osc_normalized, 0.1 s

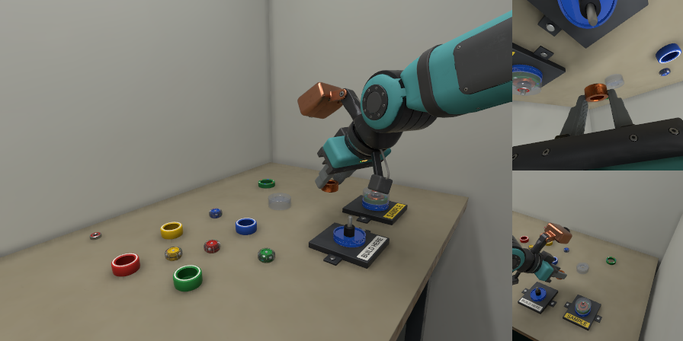R 438 -318 100, 54 -44 -72, 63 78 0, 33. Base. Camera 288 268 300, 46 -84 -28, -88 -46 -4

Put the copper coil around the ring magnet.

[-0.068, 0.086, -0.005, -0.002, 0.002, 0.013, 0.54, 0.000, 0.000, 0.000]
